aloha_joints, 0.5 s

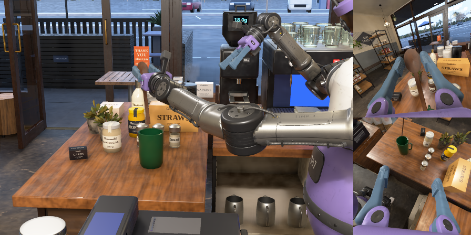R joints -20 72 64 121 -79 88 10, 383 -452 304, 66 31 -68, 28 -95 -17, 100. L joints 82 -14 -77 46 -134 -5 28, 650 -278 311, 49 -86 16, -87 -50 1, 38. Torso joints 292. Camera 434 1144 550, 8 -96 -26, -100 -8 0
[1.423, -0.243, -1.344, 0.799, -2.337, -0.082, 0.490, 0.38, -0.350, 1.258, 1.122, 2.113, -1.387, 1.542, 0.176, 1.00, 0.292]

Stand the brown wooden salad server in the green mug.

[1.402, -0.240, -1.387, 0.798, -2.327, -0.078, 0.487, 0.33, -0.349, 1.258, 1.122, 2.113, -1.386, 1.542, 0.176, 1.00, 0.292]
